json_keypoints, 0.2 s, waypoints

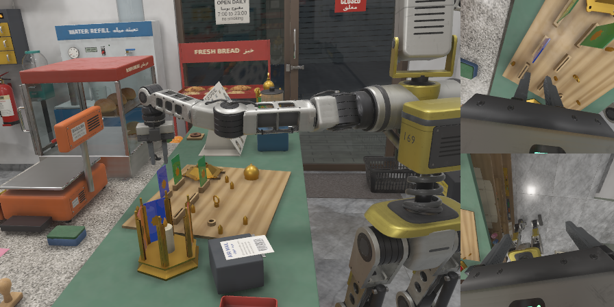R 389 -217 416, 0 0 -100, 0 -100 0, 110. L 274 718 174, 0 -1 -100, -9 -100 1, 28. Base. Camera -899 686 603, 93 -16 -34, -18 -98 -5
{"right": {"points": [388.4, -216.9, 535.8, 388.6, -151.7, 415.9, 388.5, -281.7, 415.7]}, "left": {"points": [274.2, 718.7, 294.2, 272.3, 694.2, 174.3, 276.5, 742.0, 174.1]}, "base": [0.0, 0.0, 0.000]}

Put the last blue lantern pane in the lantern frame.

{"right": {"points": [388.2, -217.0, 535.9, 388.4, -151.9, 416.0, 388.3, -281.9, 415.8]}, "left": {"points": [310.2, 714.4, 289.2, 300.4, 692.6, 169.2, 319.0, 736.8, 169.2]}, "base": [-0.2, 0.0, 0.000]}
